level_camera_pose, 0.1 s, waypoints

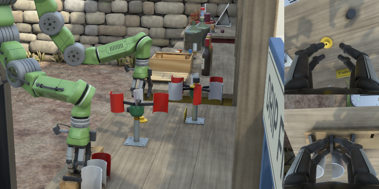R -200 656 1420, -5 100 -2, 19 3 98, 11, tips 18 -14 146, 18 13 146, -18 12 147, -18 -13 147. L 5 607 2114, 0 100 0, 49 0 87, 37, tips 19 27 147, 18 -26 147, -18 -26 147, -18 26 146. Base. Camera 718, 0 27 96, 100 -1 0
R450664605495600498519503598011t500500500i500500500m500500500r500500500 L501652779500600500549500587037t500500500i500500500m500500500r500500500 B500500500

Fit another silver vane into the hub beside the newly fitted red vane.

R450664605495600497518503598007t500503500i500497500m500496500r500504500 L501652779500600500549500587036m500499500 B500501500
